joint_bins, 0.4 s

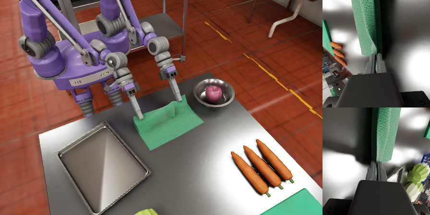R joints -40 22 142 -37 50 -41, 446 110 849, 70 6 -72, 71 5 70, 3. L joints 19 11 149 19 40 -114, 432 297 848, 70 5 -72, -71 -5 -70, 3. Torso joints 284. Camera 1007 -34 1576, -59 25 -77, 43 90 -4

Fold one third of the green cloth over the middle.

118 136 158 119 133 140 17 135 142 169 138 128 116 19 128
